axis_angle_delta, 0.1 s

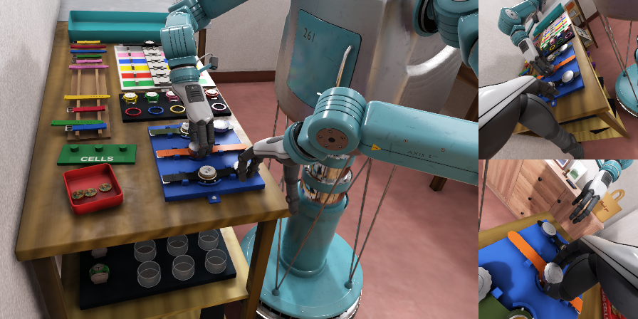R 416 -32 837, 0 -1 -100, 9 100 -1, 38, tips 15 21 124, 24 74 125, 6 74 125. L 388 200 874, 0 2 -100, -19 98 2, 96, tips 16 12 123, 24 -106 124, 6 -106 126. Base. Camera 735 594 1297, -47 -67 -57, -86 51 11

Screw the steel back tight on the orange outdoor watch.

right position: -0.1 0.1 0.0; rotation: 0.02 -0.01 -1.00 28.0; gripper: 2.2; thumb: 0.2 1.7 -0.3; index: -0.1 -1.0 -0.2; middle: 0.0 -0.8 -0.2
left position: 0.0 0.0 0.0; thumb: 0.0 -0.1 0.0; index: 0.0 0.0 0.0; middle: 0.0 0.0 -0.1
base: 0.0 0.0 0.0
